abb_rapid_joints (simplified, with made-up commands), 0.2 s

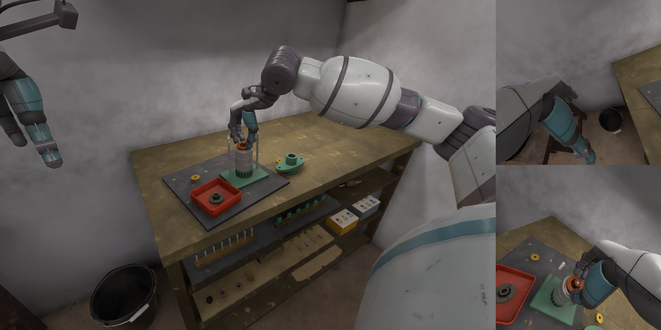R joints -5 84 56 119 68 -75 41, 624 -553 154, 3 0 -100, 96 -28 3, 34, tips 21 32 153, 34 86 154, 9 86 154. L joints 141 20 -80 103 70 -96 81, 721 -109 283, 0 0 -100, -100 0 0, 119, tips 22 14 152, 30 -130 154, 6 -130 154. Torso joints 278. Camera 233 -70 449, 52 -67 -53, -79 -61 0
T_ROB_R: MoveAbsJ [-5.4,84.0,56.5,119.4,68.2,-75.4,41.5], v10, fine, tool0;
T_ROB_R: g_MoveTo 33.8;
T_ROB_R: Set_thumb [21.2,31.9,152.6];
T_ROB_R: Set_index [33.8,86.2,154.3];
T_ROB_R: Set_middle [9.2,86.0,153.8];
T_ROB_L: MoveAbsJ [141.4,19.8,-80.3,103.3,70.4,-96.4,80.6], v10, fine, tool0;
T_ROB_L: g_MoveTo 119.0;
T_ROB_L: Set_thumb [21.5,13.6,151.9];
T_ROB_L: Set_index [29.9,-129.7,153.6];
T_ROB_L: Set_middle [5.8,-130.2,154.5];
Set_torso [277.7];

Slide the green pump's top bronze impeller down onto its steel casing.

T_ROB_R: MoveAbsJ [-5.4,84.1,56.4,119.4,68.2,-75.5,41.5], v20, fine, tool0;
T_ROB_R: g_MoveTo 58.0;
T_ROB_R: Set_thumb [21.2,16.9,152.6];
T_ROB_R: Set_index [33.2,96.4,154.2];
T_ROB_R: Set_middle [9.1,97.1,154.4];
T_ROB_L: MoveAbsJ [141.5,19.9,-80.3,103.4,70.4,-96.4,80.6], v10, fine, tool0;
